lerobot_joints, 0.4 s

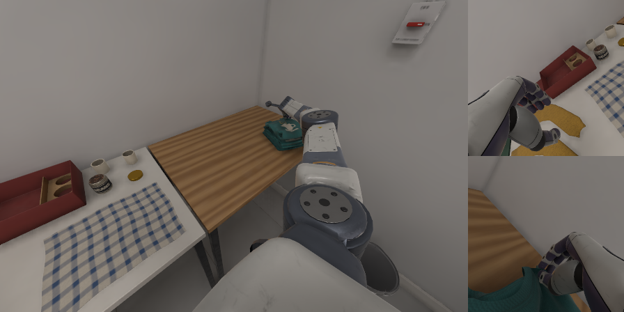R joints 77 78 -94 31 52 -32 62, 401 -969 91, 9 -39 -92, 20 -90 40, 0, tips 15 43 122, 21 57 125, 4 56 124, -13 52 122, -28 55 109. L joints 83 77 -56 131 72 -72 43, 485 265 267, 25 -6 -97, -94 22 -26, 41, tips 15 -18 124, 21 -75 126, 4 -75 125, -12 -75 121, -28 -77 109. Torso joints 627. Base. Head -52 40. Camera 102 -67 528, 47 -60 -64, -79 -62 0
{"right_j1.pos": 76.7, "right_j2.pos": 78.5, "right_j3.pos": -94.3, "right_j4.pos": 31.1, "right_j5.pos": 52.5, "right_j6.pos": -32.5, "right_j7.pos": 61.8, "right_grip.pos": 0, "right_thumb_x.pos": 15.4, "right_thumb_y.pos": 42.8, "right_thumb_z.pos": 122.5, "right_index_x.pos": 20.7, "right_index_y.pos": 57.1, "right_index_z.pos": 124.9, "right_middle_x.pos": 3.7, "right_middle_y.pos": 56.0, "right_middle_z.pos": 124.3, "right_ring_x.pos": -12.6, "right_ring_y.pos": 52.5, "right_ring_z.pos": 121.9, "right_little_x.pos": -27.5, "right_little_y.pos": 54.8, "right_little_z.pos": 109.0, "left_j1.pos": 82.7, "left_j2.pos": 76.7, "left_j3.pos": -55.7, "left_j4.pos": 131.2, "left_j5.pos": 72.4, "left_j6.pos": -72.3, "left_j7.pos": 42.5, "left_grip.pos": 43, "left_thumb_x.pos": 15.3, "left_thumb_y.pos": -18.5, "left_thumb_z.pos": 124.5, "left_index_x.pos": 20.8, "left_index_y.pos": -74.8, "left_index_z.pos": 125.5, "left_middle_x.pos": 4.0, "left_middle_y.pos": -75.0, "left_middle_z.pos": 125.2, "left_ring_x.pos": -12.5, "left_ring_y.pos": -75.3, "left_ring_z.pos": 121.4, "left_little_x.pos": -27.9, "left_little_y.pos": -77.3, "left_little_z.pos": 109.5, "t1.pos": 627.1, "forward.pos": 0.0, "left.pos": 0.0, "turn_left.pos": 0.0, "pan.pos": -52.0, "tilt.pos": 40.0}

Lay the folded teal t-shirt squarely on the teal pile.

{"right_j1.pos": 75.5, "right_j2.pos": 77.8, "right_j3.pos": -94.3, "right_j4.pos": 29.8, "right_j5.pos": 54.1, "right_j6.pos": -31.9, "right_j7.pos": 61.0, "right_grip.pos": 1, "right_thumb_x.pos": 16.3, "right_thumb_y.pos": 48.7, "right_thumb_z.pos": 120.4, "right_index_x.pos": 20.2, "right_index_y.pos": 52.9, "right_index_z.pos": 123.7, "right_middle_x.pos": 3.9, "right_middle_y.pos": 54.8, "right_middle_z.pos": 123.8, "right_ring_x.pos": -12.6, "right_ring_y.pos": 52.9, "right_ring_z.pos": 121.9, "right_little_x.pos": -27.5, "right_little_y.pos": 54.7, "right_little_z.pos": 109.0, "left_j1.pos": 82.7, "left_j2.pos": 76.7, "left_j3.pos": -55.7, "left_j4.pos": 131.2, "left_j5.pos": 72.4, "left_j6.pos": -72.4, "left_j7.pos": 42.6, "left_grip.pos": 44, "left_thumb_x.pos": 15.5, "left_thumb_y.pos": -18.1, "left_thumb_z.pos": 124.5, "left_index_x.pos": 20.8, "left_index_y.pos": -74.8, "left_index_z.pos": 125.5, "left_middle_x.pos": 4.0, "left_middle_y.pos": -75.0, "left_middle_z.pos": 125.2, "left_ring_x.pos": -12.5, "left_ring_y.pos": -75.4, "left_ring_z.pos": 121.4, "left_little_x.pos": -27.8, "left_little_y.pos": -77.5, "left_little_z.pos": 109.4, "t1.pos": 627.1, "forward.pos": 0.0, "left.pos": 0.0, "turn_left.pos": 0.0, "pan.pos": -52.0, "tilt.pos": 40.0}
